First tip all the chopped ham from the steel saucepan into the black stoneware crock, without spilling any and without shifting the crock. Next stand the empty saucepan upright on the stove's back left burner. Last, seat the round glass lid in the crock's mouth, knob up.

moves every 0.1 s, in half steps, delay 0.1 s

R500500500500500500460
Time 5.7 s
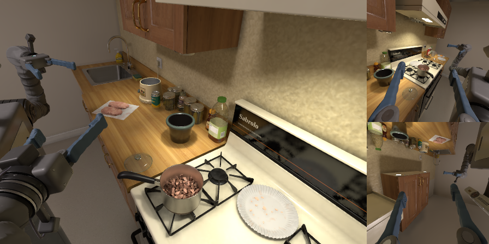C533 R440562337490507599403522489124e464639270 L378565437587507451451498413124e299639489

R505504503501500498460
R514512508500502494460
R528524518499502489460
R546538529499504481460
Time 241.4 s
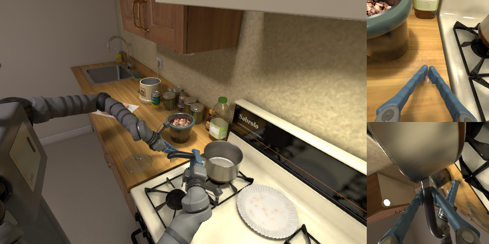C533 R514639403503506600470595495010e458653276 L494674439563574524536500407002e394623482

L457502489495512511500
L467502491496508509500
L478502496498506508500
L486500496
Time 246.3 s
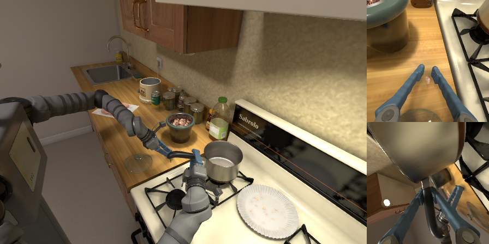C533 R514639403503506600470595495010e458653276 L486675437559579518529500404028e390621486

hold
L500496500
L502490501498498499500
L504484501498494501500
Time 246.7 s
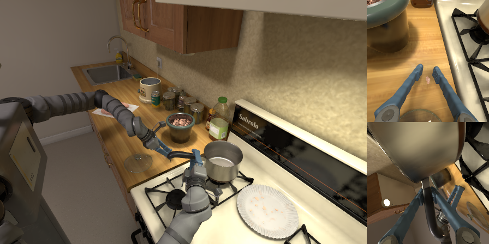C533 R514639403503506600470595495010e458653276 L486675437559579518529500404028e390621486

L502482501493484502500
L500482500488470505500
L494486498483456508500
L490488497479442511500
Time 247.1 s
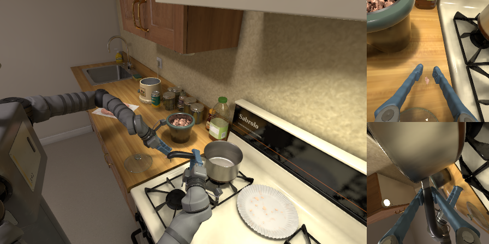C533 R514639403503506600470595495010e458653276 L487672437556580519536497407028e392619485

L488492497474436512500
L486492496474432512500
L487492495474430512500
L485494494474430514500
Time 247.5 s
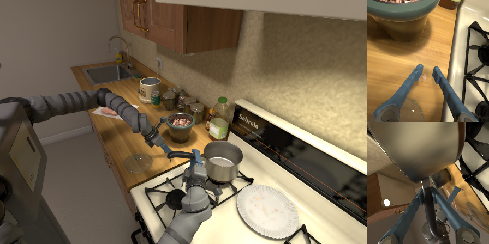C533 R514639403503506600470595495010e458653276 L485671437544586525564489424028e398615481

L487494495474430514500
L487496495472430513500
L489498495472430513500
L489500495472430511500
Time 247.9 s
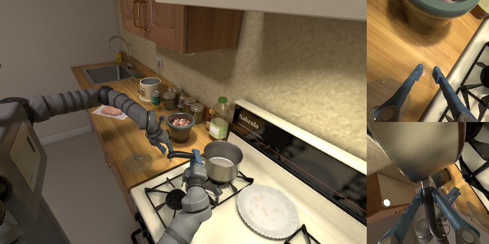C533 R514639403503506600470595495010e458653276 L483670436528592526588485455028e403610476

L489502495474430512500
L489504495474430514500
L491504496474430514500
L490504497474432514500
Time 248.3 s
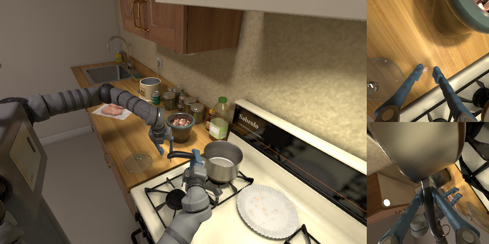C533 R514639403503506600470595495010e458653276 L481670435513597519599488494028e406606473

L493502496474436512500
L495502497477446508500
L497502497481456508500
L496502499488470505500
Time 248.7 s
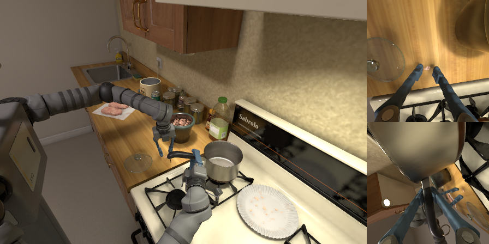C533 R514639403503506600470595495010e458653276 L480671435502600508595496530028e407604472

L498500499493482502500
L498500499
hold
hold
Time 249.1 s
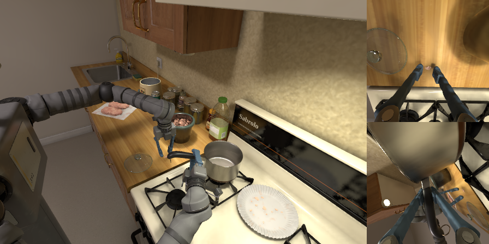C533 R514639403503506600470595495010e458653276 L480671435499600503590500543028e407604473

hold
L501504498500496500500
L501510498500490500500
L503518497499484502500
L505524497500480500500
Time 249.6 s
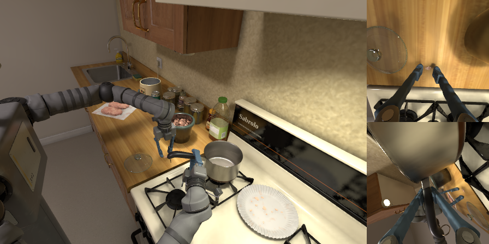C533 R514639403503506600470595495010e458653276 L480672435499600502589500546028e407604473

L505526497500482500500
L502522499500486500500
L500516500
L500512500
